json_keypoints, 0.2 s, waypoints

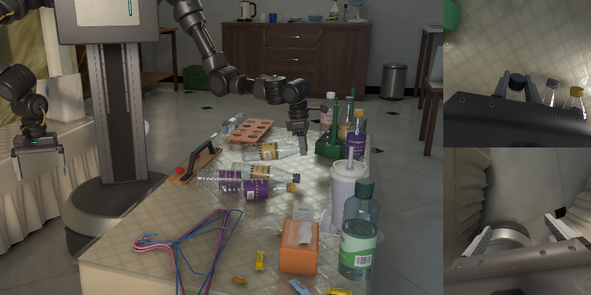R 474 -231 100, 0 0 -100, 0 -100 0, 110. L 471 614 92, 5 18 -98, 87 -49 -4, 30. Base. Camera 1704 27 584, -92 22 -34, 24 97 -1
{"right": {"points": [474.5, -231.4, 220.0, 474.4, -166.3, 100.0, 474.4, -296.3, 99.9]}, "left": {"points": [464.9, 592.7, 209.8, 493.1, 601.5, 90.8, 449.3, 626.2, 92.8]}, "base": [0.0, 0.0, 0.000]}

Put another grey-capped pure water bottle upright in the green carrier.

{"right": {"points": [474.4, -231.4, 220.4, 474.5, -166.3, 100.5, 474.4, -296.3, 100.3]}, "left": {"points": [427.7, 587.4, 237.2, 461.0, 614.0, 122.6, 420.1, 638.0, 126.1]}}
